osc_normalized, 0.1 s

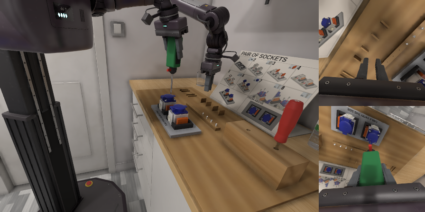R 442 143 255, 19 28 -94, -83 56 0, 42. L 597 257 106, 0 0 -100, -45 -89 0, 17. Base. Camera 512 -476 317, -17 90 -41, 98 21 5

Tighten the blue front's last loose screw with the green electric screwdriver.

[-0.064, 0.017, -0.003, 0.002, 0.004, -0.099, 0.42, -0.002, 0.001, 0.001, 0.000, 0.000, 0.000, 0.69, 0.000, 0.000, 0.000]
